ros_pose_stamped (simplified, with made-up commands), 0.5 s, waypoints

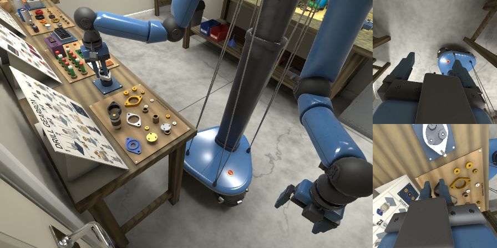R 443 -469 942, 0 0 -100, -91 42 0, 22. L 477 404 923, 0 0 -100, 0 -100 0, 94. Base. Camera 832 242 1484, -56 -36 -75, -61 79 7
right_pose: {position: {x: 0.4432, y: -0.4690, z: 0.9420}, orientation: {x: 0.538, y: -0.843, z: 0.001, w: 0.003}}
right_gripper: {position: 0.0220}
left_pose: {position: {x: 0.4768, y: 0.4038, z: 0.9235}, orientation: {x: -1.000, y: 0.000, z: 0.000, w: 0.000}}
left_gripper: {position: 0.0940}
base: {forward: 0.0000, left: 0.0000, turn_left: 0.000}

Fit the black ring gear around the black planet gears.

right_pose: {position: {x: 0.4883, y: -0.3978, z: 0.8762}, orientation: {x: 0.464, y: -0.886, z: -0.003, w: -0.002}}
left_pose: {position: {x: 0.4765, y: 0.4036, z: 0.9237}, orientation: {x: -1.000, y: 0.000, z: 0.000, w: 0.000}}
base: {forward: 0.0000, left: -0.0001, turn_left: 0.000}
